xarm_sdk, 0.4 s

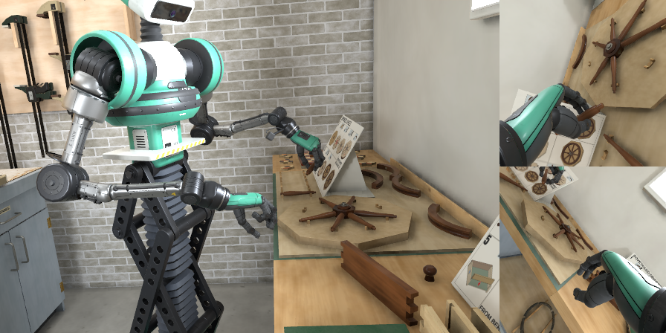R 367 -102 946, 36 20 -91, 58 71 39, 26, tips 15 26 124, 24 67 125, 6 67 125, -10 40 66, -21 39 60. L 358 375 997, 6 33 -94, -99 16 -1, 15, tips 15 -32 124, 24 -62 125, 6 -61 125, -10 -41 59, -22 -41 54. Base. Camera 775 -974 1344, -43 87 -23, 90 43 -7
right.set_servo_cartesian([367.3, -102.1, 945.9, 157.0, 8.1, 137.3])
right.set_gripper_position(232)
right.move_thumb(14.7, 26.1, 124.1)
right.move_index(23.7, 67.3, 125.3)
right.move_middle(6.4, 67.4, 124.9)
right.move_ring(-10.0, 40.2, 66.5)
right.move_little(-21.4, 39.1, 59.9)
left.set_servo_cartesian([357.8, 375.1, 996.6, -179.5, 19.4, -98.9])
left.set_gripper_position(132)
left.move_thumb(14.5, -31.7, 124.1)
left.move_index(23.9, -61.9, 125.4)
left.move_middle(6.5, -61.4, 125.1)
left.move_ring(-10.0, -40.9, 59.2)
left.move_little(-21.8, -40.6, 53.5)
base.move(0.0, 0.0, 0.0)

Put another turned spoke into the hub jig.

right.set_servo_cartesian([367.5, -102.2, 945.9, 156.9, 8.1, 137.3])
right.set_gripper_position(231)
right.move_thumb(14.6, 26.6, 124.2)
right.move_index(23.7, 67.5, 125.1)
right.move_middle(6.5, 67.5, 124.9)
right.move_ring(-10.1, 40.5, 65.8)
right.move_little(-20.9, 39.1, 59.7)
left.set_servo_cartesian([381.0, 348.0, 998.0, -179.8, 20.2, -81.6])
left.set_gripper_position(2)
left.move_thumb(15.8, -36.7, 122.7)
left.move_index(23.4, -58.6, 124.4)
left.move_middle(6.3, -59.9, 124.7)
left.move_ring(-10.1, -41.0, 59.0)
left.move_little(-21.5, -40.6, 53.4)
base.move(0.0, -0.2, 0.0)
